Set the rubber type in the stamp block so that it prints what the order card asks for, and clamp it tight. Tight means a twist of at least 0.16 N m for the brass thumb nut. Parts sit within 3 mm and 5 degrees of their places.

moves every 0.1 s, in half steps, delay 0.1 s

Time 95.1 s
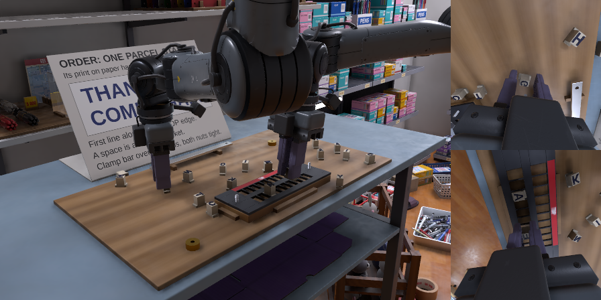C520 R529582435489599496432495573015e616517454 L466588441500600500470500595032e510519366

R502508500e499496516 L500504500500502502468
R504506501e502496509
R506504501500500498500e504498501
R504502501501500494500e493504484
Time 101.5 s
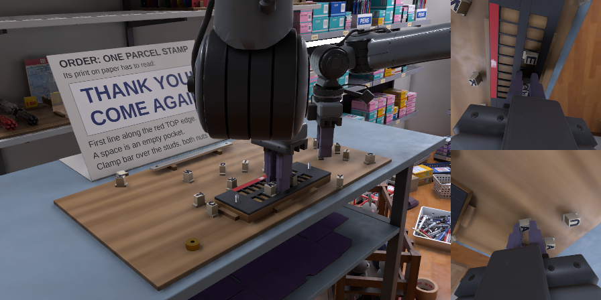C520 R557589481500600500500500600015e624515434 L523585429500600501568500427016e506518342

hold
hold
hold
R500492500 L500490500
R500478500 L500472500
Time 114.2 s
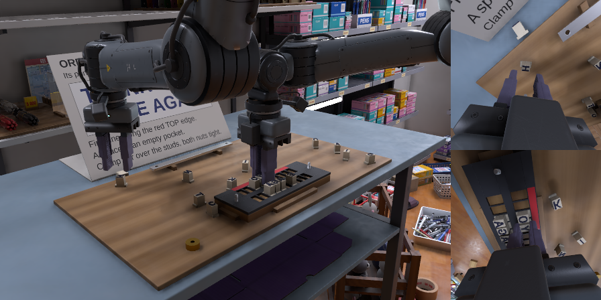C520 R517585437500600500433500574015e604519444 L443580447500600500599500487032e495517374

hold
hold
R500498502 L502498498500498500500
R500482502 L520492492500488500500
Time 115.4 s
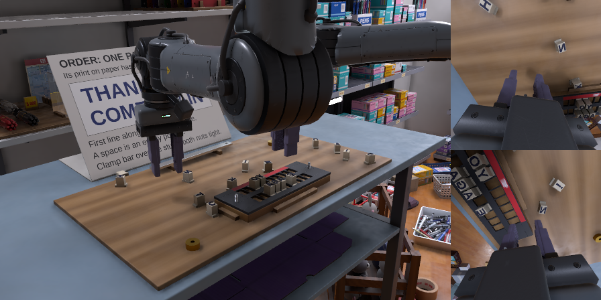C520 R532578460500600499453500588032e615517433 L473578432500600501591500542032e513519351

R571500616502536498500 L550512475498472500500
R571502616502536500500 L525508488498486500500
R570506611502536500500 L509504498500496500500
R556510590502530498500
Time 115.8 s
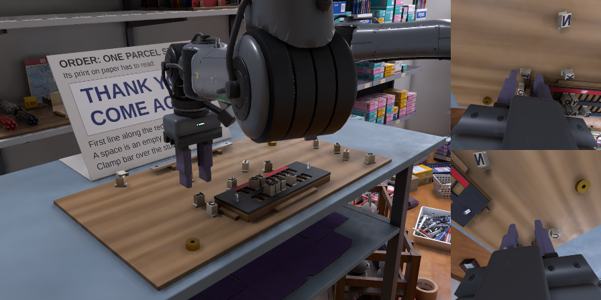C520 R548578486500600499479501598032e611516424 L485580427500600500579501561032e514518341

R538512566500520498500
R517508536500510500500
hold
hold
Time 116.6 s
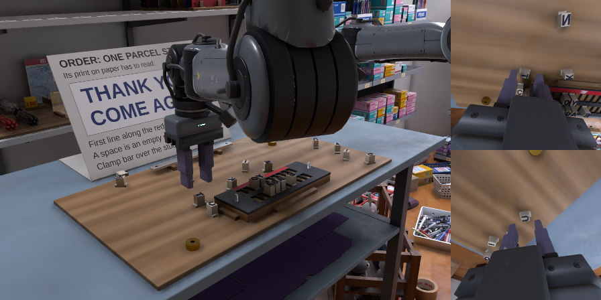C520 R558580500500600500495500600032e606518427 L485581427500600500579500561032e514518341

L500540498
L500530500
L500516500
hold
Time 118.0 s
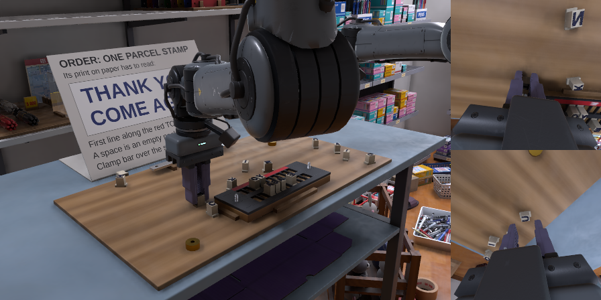C520 R558580500500600500495500600032e606518427 L485589427500600500580500560015e515518343

L500470500
L500458498
L502452500500498500500
L517456509498482500500
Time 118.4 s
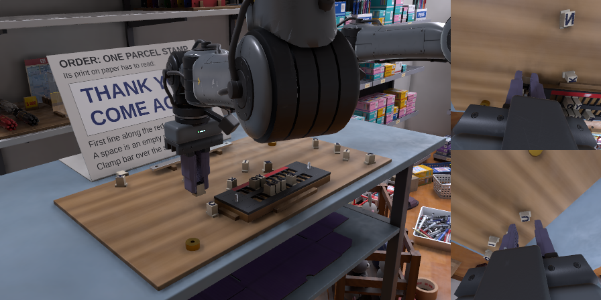C520 R558580500500600500495500600032e606518427 L485582426500600500579500561015e515518341

L537466519498462500500
L559478530498440502500
L576490537495422503500
L581496542495416505500
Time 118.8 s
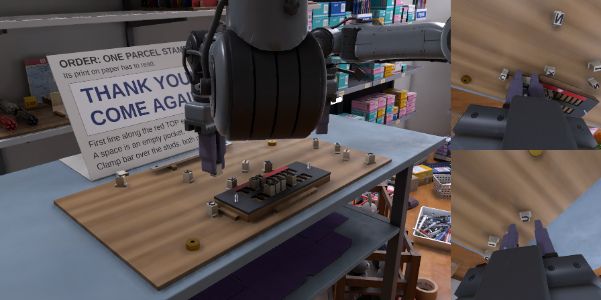C520 R558580500500600500495500600032e606518427 L495575431499600498553502585015e509518342

L583498545497414506500
L584500541497412506500
L586500541497414506500
L583502543498414508500
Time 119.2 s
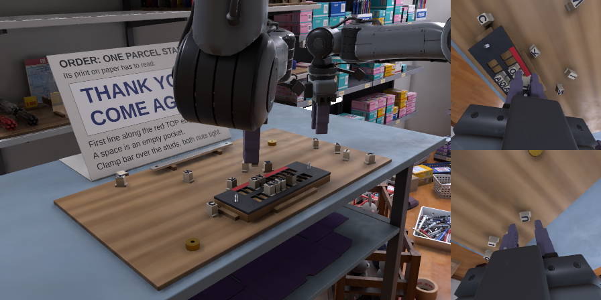C520 R558580500500600500495500600032e606518427 L513575441497600493489506599015e501519356

L580504540498416508500
L565508531499432506500
L546510523501452506500
L524506511501476504500
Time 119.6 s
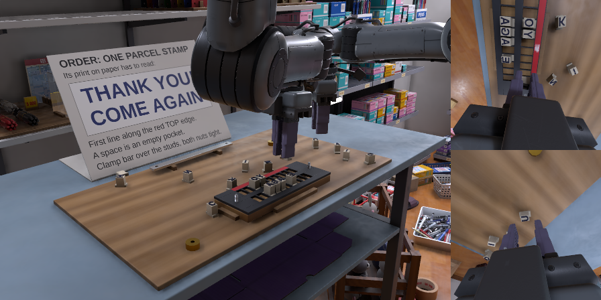C520 R558580501500600500495500600032e606518427 L529577449495599490437505578015e504518372

L506500503500492500500
hold
L500500500
R500504500500502500500 L502502502
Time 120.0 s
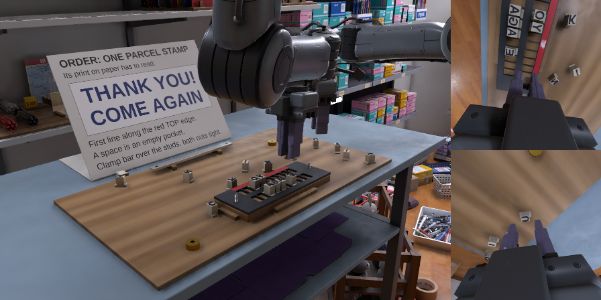C520 R557580500500600500495500600032e606518427 L531577449495599490432504573015e506518375

R500522500500506500500 L502514502
R500540500500510500500 L501526504
R502540500 L502528502
R502528500 L502522500
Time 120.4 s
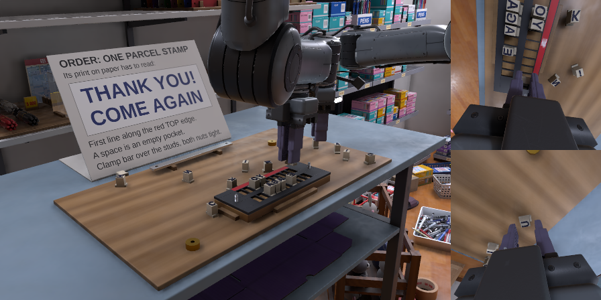C520 R558586500500600499500501600032e608518429 L531581450496599489432505573015e509518375

R500514500 L500514500
R498504500502500500468 L500510500
R500500500 L501506504
R502500500500500500500 L500502508
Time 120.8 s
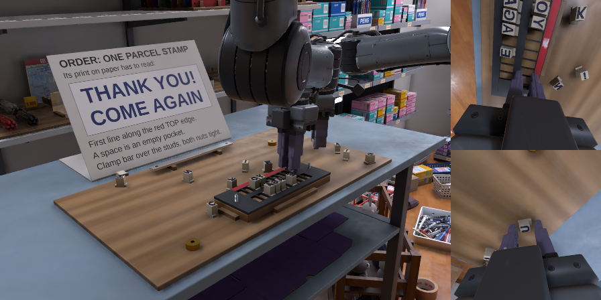C520 R557589500500600500500500600032e610518431 L531584450495599490432505573015e512518374

L501504506505502497500
L500504500511500496500
L500506500515500495500
L498506498513500494500
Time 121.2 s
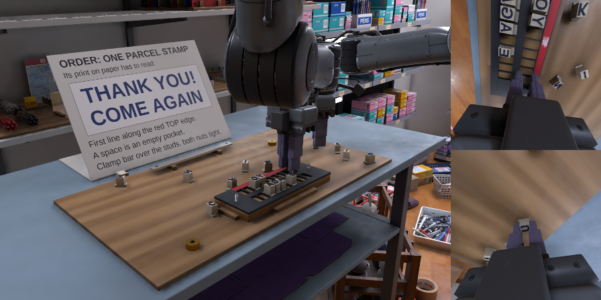C520 R558589500500600500500500600015e610518431 L531584451498600495432502573015e514518372

L498504498509500496500
hold
hold
L500500500500500500513
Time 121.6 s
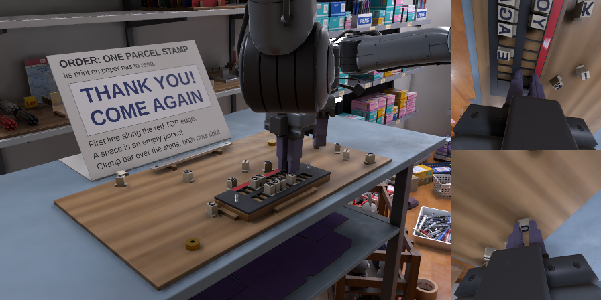C520 R558589500500600500500500600015e610518431 L531585450500600500432500574015e517519367

hold
hold
hold
hold
hold
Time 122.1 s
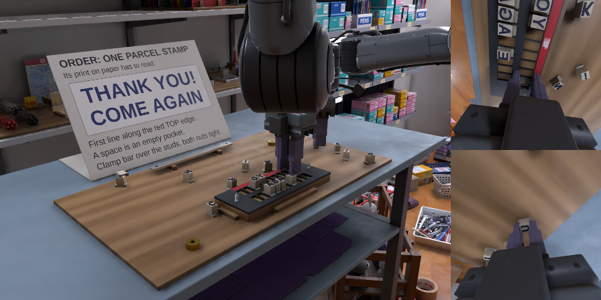C520 R558589500500600500500500600015e610518431 L531585450500600500432500574028e517519367

R500498500 L500496500
R500486500 L500482500
R500470500 L496466499
R498460500 L476468487500508502500
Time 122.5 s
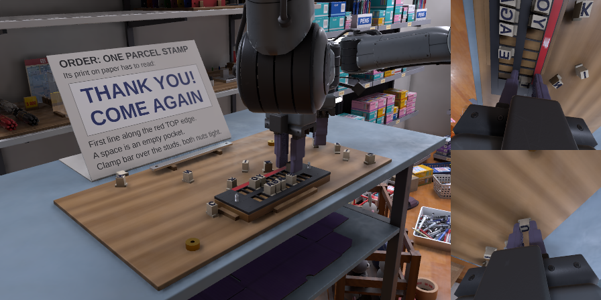C520 R558588500500600500500500600015e610518430 L532583450500600500432500574028e516519367

R495454495500504500500 L452478474500516500500
R483458474498522500500 L425486457500526500500
R467466451498546500500 L405492445498532500500
R448478423496572499500 L395498441498534500500
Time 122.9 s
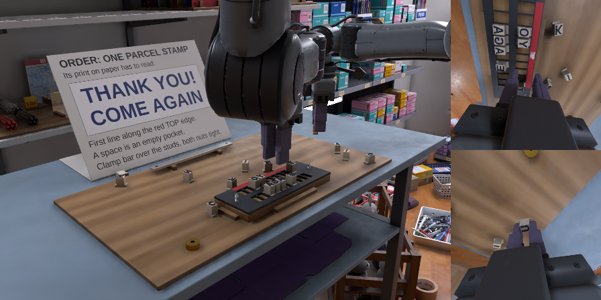C520 R556578498500600500508500600015e606517425 L521578445500600501441499581028e507519360

R433490404494592501500 L397500443500536500500
R427498394494602501500 L397500441500536500500
R425500392494604499500 L395500441500534502500
R425500392494604499500 L395500443500534502500
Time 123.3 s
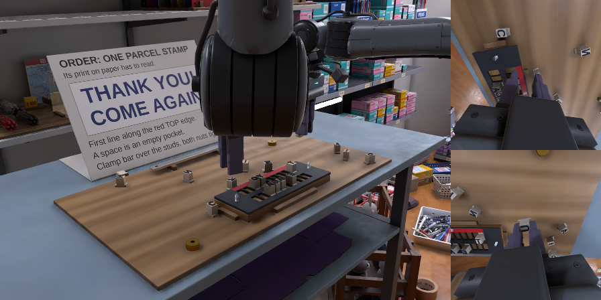C520 R542575478499600497567503574015e615516426 L498577432501600500465500594028e507519345

R423500391492604498500 L395500443500536500500
R425500394492604498500 L397502443500536500500
R425500394493602497500 L397502443500536502500
R423502391491602494500 L395500443500536502500
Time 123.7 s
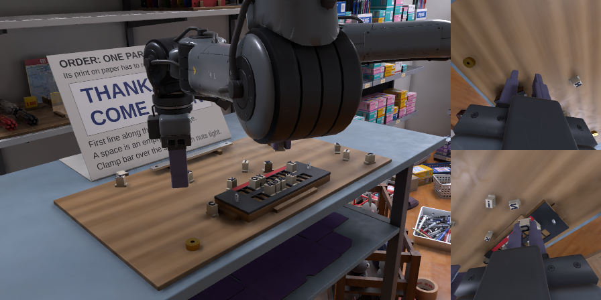C520 R526575454497600494600503503015e614518435 L475577419501600500492500600028e516518340

R426504396491600494500 L399500444500534502500
R441508415493582497500 L417500453500526500500
R458510441494558497500 L443500469500518500500
R479506470496530497500 L472500486500510502500
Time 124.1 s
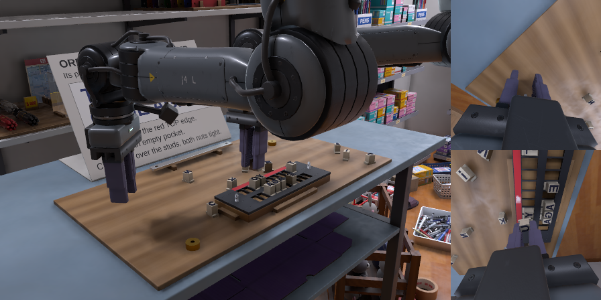C520 R510576432496599490577497436015e600519437 L453577407501600500517500599028e520518346

L491500496500504502500
hold
R502500500500500500500 L502500502
hold
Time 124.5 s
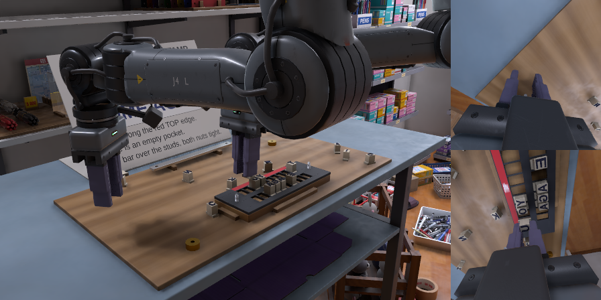C520 R508577428496599489568495427015e597519435 L450578405500600500522500598028e520518348

hold
L500500500
R500506500
R498520500
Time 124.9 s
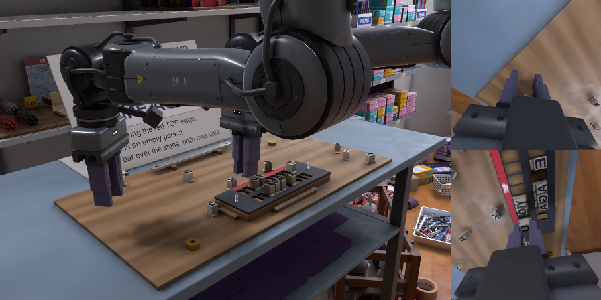C520 R508577428496599490568495427015e597519435 L450577405500600500521500598028e519518348

R498528498
R500526500
R500518500
R500510502
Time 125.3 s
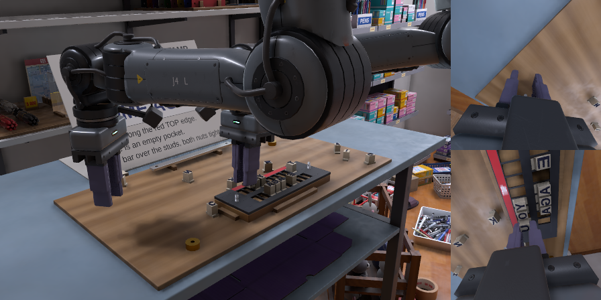C520 R508582428496599489568495427015e597519431 L450577405500600500521500598028e519518348

R502506502
R503504507
R503504507504500499500
R501506504509500498500
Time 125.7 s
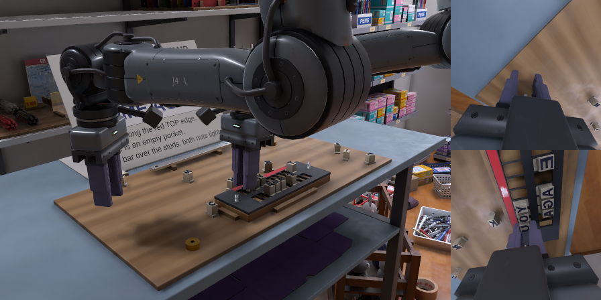C520 R507584428495599489568495427015e597518430 L450577405500600500521500598028e519518348

R498504500511500496500
R498506498514500492500
R498506498511500494500
hold
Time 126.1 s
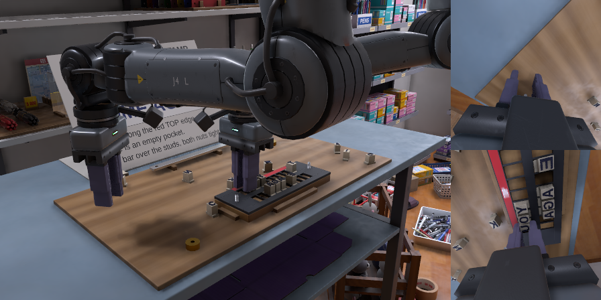C520 R508585429499600498568499426015e594519437 L450578405500600500521500598028e519518348

R500500500
hold
hold
R500500500500500500513
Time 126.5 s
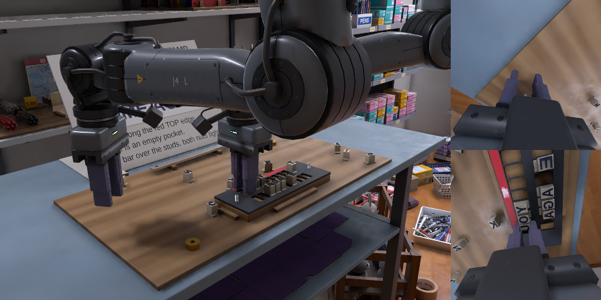C520 R508585429500600500568500426015e593519439 L450577405500600500521500598028e519518348

hold
hold
hold
hold
hold
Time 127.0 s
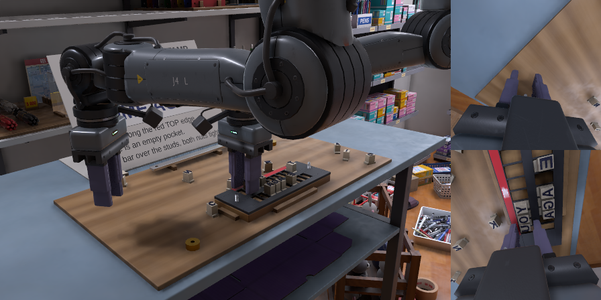C520 R508585429500600500568500426028e593519439 L450577405500600500521500598028e519518348

R500490500
R500472500
R510466510500490500500 L510500510500500500504
R530476526500472500500 L529502530
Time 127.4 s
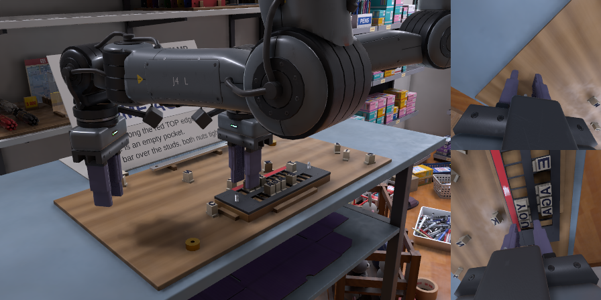C520 R508581429500600500568500427028e592519441 L450577405500600500521500598028e519518348

R554486545500452500500 L555502553
R576492561500434500500 L577502574
R588496574500422498500 L589502586
R591498577500418500500 L593502589
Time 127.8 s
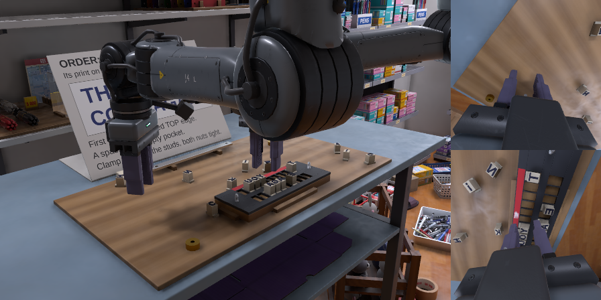C520 R521578440500600500592500461028e606519447 L464578419500600500521500598032e517518345

R589500576500418500500 L591500589
R590500574500416500500 L593500589
R587500576502416500500 L592500591
R589500578502418500500 L593498589
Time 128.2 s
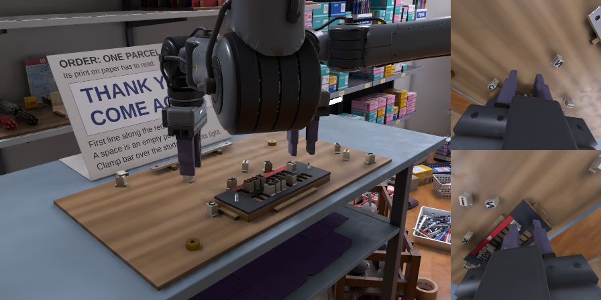C520 R541578457500600499597501524028e627514439 L484578439499600500521500598032e509519351

R589502578502418500500 L593500589
R591506579500416498500 L591504589
R580510568500426498500 L581506579
R561512553502444498500 L561510563
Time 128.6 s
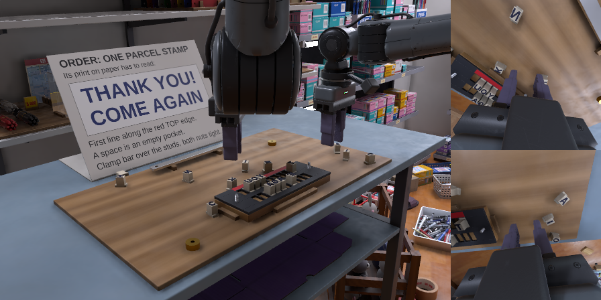C520 R561579474500600499564501577028e630509418 L505579458500600500521500598032e508519367

R537512532502466500500 L538510538
R513506515500486500500 L516506513
hold
hold
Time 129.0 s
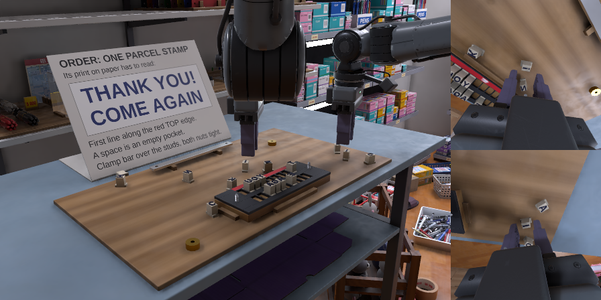C520 R568580480500600500546500589028e623509410 L511580465500600500521500598032e512517376

hold
L502522500
L500542500
L500540500
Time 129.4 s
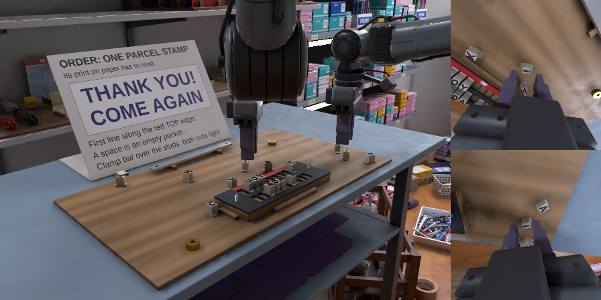C520 R568580480500600500546500589028e624509411 L511584465500600500521500598032e512517376

L500528500
R500500500 L500516500
hold
hold
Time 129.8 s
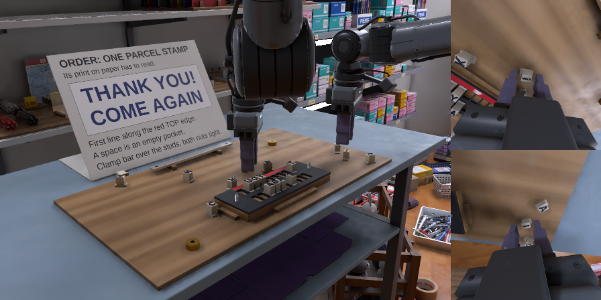C520 R568580480500600500546500589028e624509411 L511589465500600500521500598032e514517377

L500500500500500500468
hold
hold
hold
hold
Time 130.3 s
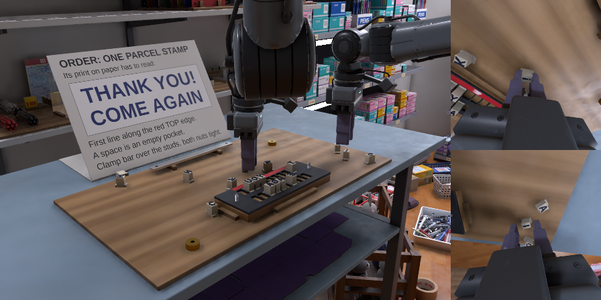C520 R568580480500600500546500589028e624509411 L511589465500600500521500598016e515517377

hold
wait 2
L500484500
L500468500
L500458500
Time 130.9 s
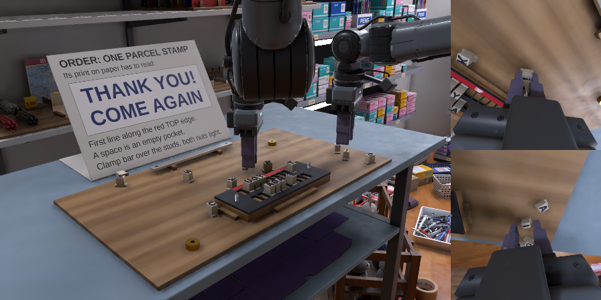C520 R568580480500600500546500589028e624509411 L511587465500600500521500598015e514517377

L500454498500504500500
L496458487498520500500
L495466475496540501500
L492478458496566501500
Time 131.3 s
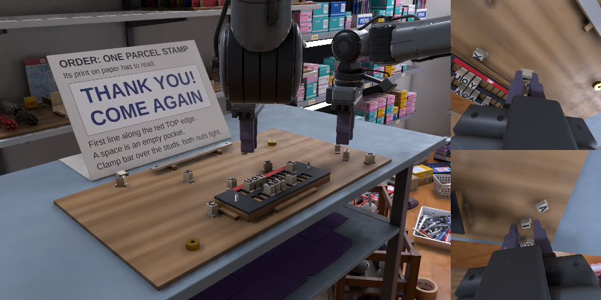C520 R568580480500600500546500589028e624509411 L511577463500600500532500595015e511518375

L490490445496586499500
L491498439494592499500
L491500441494594499500
L489500443492594498500
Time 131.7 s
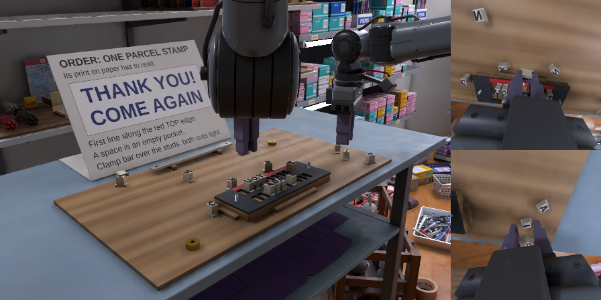C520 R568580479500600500546500589028e623509411 L509575451498600497583503556015e508519364

L489500441492592498500
L491500441493592497500
L489502441493594495500
L489504441491594494500
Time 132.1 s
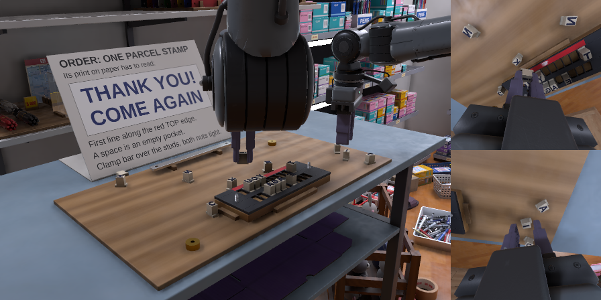C520 R568580480500600500546500589028e623509411 L507575438497600493599502487015e509519353

L491506443491590496500
L492508456493572497500
L494510468495552495500
L497508483498528498500
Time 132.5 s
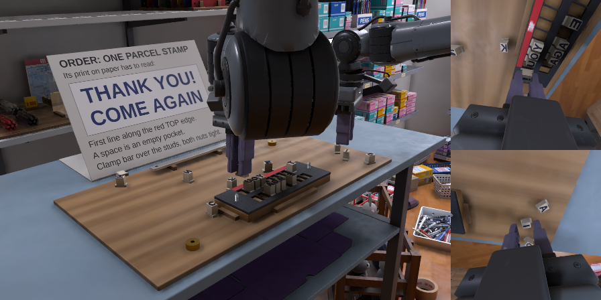C520 R568580479500600500546500589028e624509411 L505576427495599490573497432015e512518344

hold
hold
hold
R500522498500494500500 L502514502
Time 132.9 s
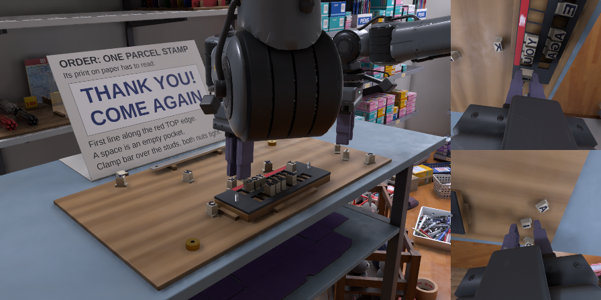C520 R568580480500600500546500589028e624509411 L504577425495599490568496426015e512518342

R500542498500488500500 L502526502
R500540500 L502526500
R500528500 L500522500
R500516500e511502514 L500516500
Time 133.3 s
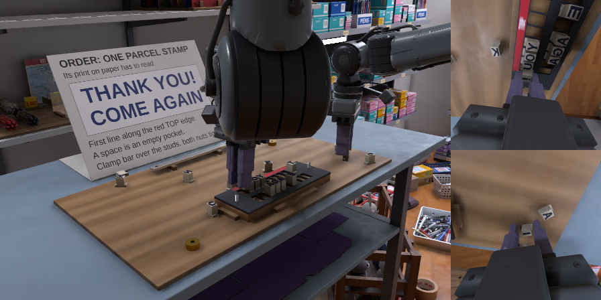C520 R568588479500600500541500591028e625510414 L505582426495599490568496427015e510518343

R500504500500500500472e508500512 L500510502
Re502500502 L501504506
L502502509
L501504504505500497500
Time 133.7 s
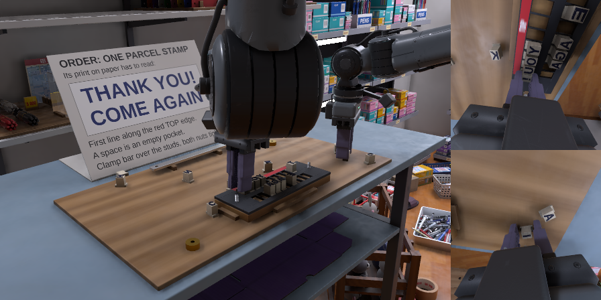C520 R568589479500600500541500591021e627510416 L505584426495599490568496427015e509518343

L500504502509500494500
L500506500513498494500
L500506500515500495500
L500506500511500496500
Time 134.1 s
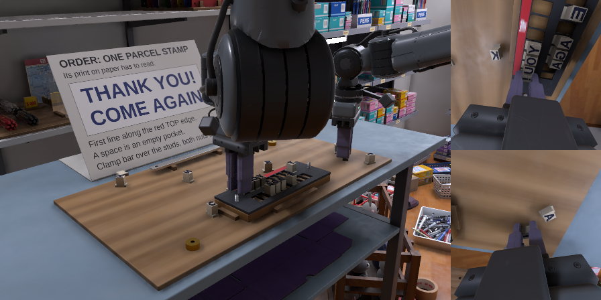C520 R568589479500600500541500591015e626510416 L505585426499600497568499427015e510518341

L500502500
hold
hold
L500500500500500500513
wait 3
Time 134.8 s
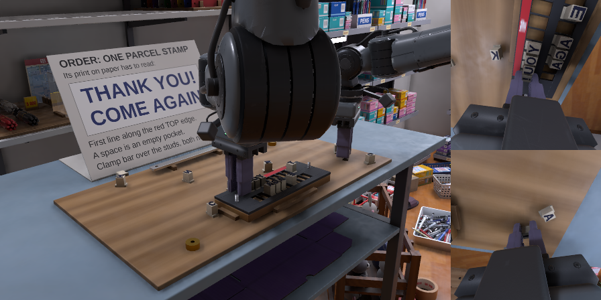C520 R568589479500600500541500591015e626510416 L505585426500600500568500427015e511517338

hold
hold
R500498500 L500496500
R500486500 L500482500
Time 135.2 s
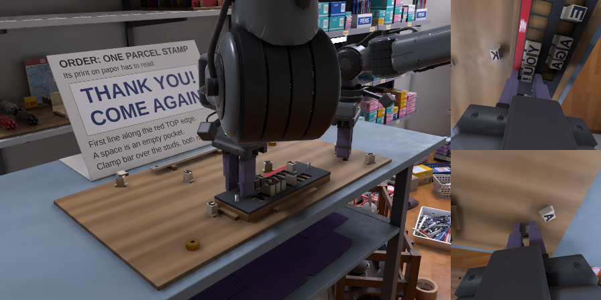C520 R568589479500600500541500591015e626510416 L505585426500600500568500427028e511517338

R500472500 L496466501500498500504
R500460500 L476468508500492500500
R496452497500498500500 L450480517500482500500
R481456482500488500500 L421488528500472500500
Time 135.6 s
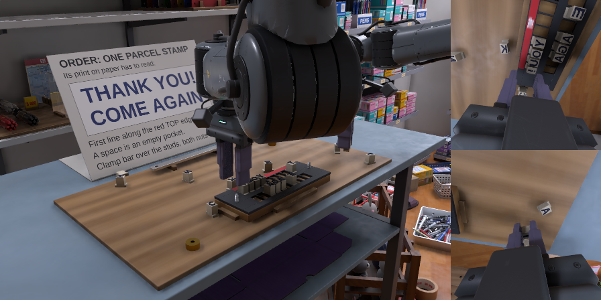C520 R568582479500600500541500591015e625509413 L501579427500600500571500430032e515517339

R464466463500478502500 L398492533498464500500
R442478440499464504500 L389496538500460500500
R423490422499454504500 L389498538500458502500
R419498415499450506500 L387500537500458502500
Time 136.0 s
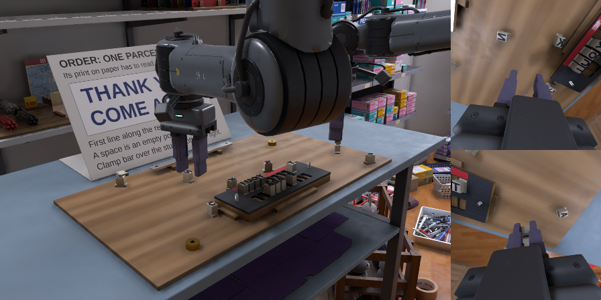C520 R558575469498600500521501598015e628508414 L479578435501600500588499452032e516519351

R419500413499450506500 L387500539500460502500
R417500411499450506500 L389502536500460502500
R417500413499450506500 L392504534500462500500
R417500413498450508500 L411508528500468500500
